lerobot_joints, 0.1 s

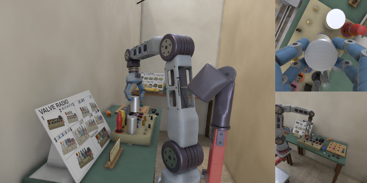R joints 52 6 95 2 94 -83, 572 -307 205, -13 21 -97, 85 52 0, 35, tips 18 -26 146, 18 25 146, -18 26 146, -18 -26 146. Torso joints 217. Base. Camera 403 678 426, 15 -97 -18, -99 -16 4
{"j1.pos": 51.6, "j2.pos": 5.7, "j3.pos": 94.8, "j4.pos": 1.7, "j5.pos": 93.8, "j6.pos": -83.1, "grip.pos": 28, "thumb_x.pos": 18.4, "thumb_y.pos": -25.5, "thumb_z.pos": 145.7, "index_x.pos": 18.4, "index_y.pos": 25.2, "index_z.pos": 145.7, "middle_x.pos": -18.4, "middle_y.pos": 25.6, "middle_z.pos": 145.6, "ring_x.pos": -18.4, "ring_y.pos": -26.0, "ring_z.pos": 145.9, "t1.pos": 217.3, "forward.pos": 0.0, "left.pos": 0.0, "turn_left.pos": 0.0}

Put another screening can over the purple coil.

{"j1.pos": 52.0, "j2.pos": 5.9, "j3.pos": 96.4, "j4.pos": 2.3, "j5.pos": 91.6, "j6.pos": -82.3, "grip.pos": 16, "thumb_x.pos": 18.1, "thumb_y.pos": -11.6, "thumb_z.pos": 141.2, "index_x.pos": 18.4, "index_y.pos": 3.7, "index_z.pos": 138.8, "middle_x.pos": -18.4, "middle_y.pos": 5.1, "middle_z.pos": 139.0, "ring_x.pos": -18.4, "ring_y.pos": -4.8, "ring_z.pos": 138.9, "t1.pos": 217.3, "forward.pos": 0.0, "left.pos": -0.2, "turn_left.pos": 0.0}
